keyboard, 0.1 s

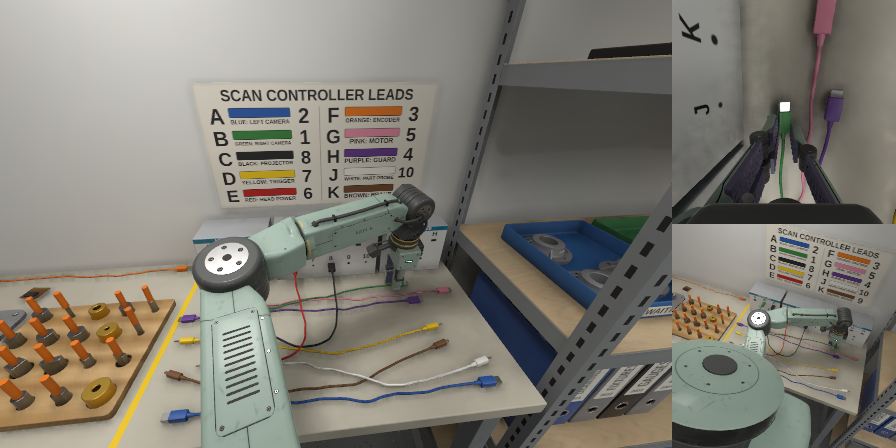R 156 476 532, 0 99 17, 17 17 -97, 14. Base. Camera 489, 0 49 87, 100 0 0

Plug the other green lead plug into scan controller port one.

> a1 r9 s2 x14
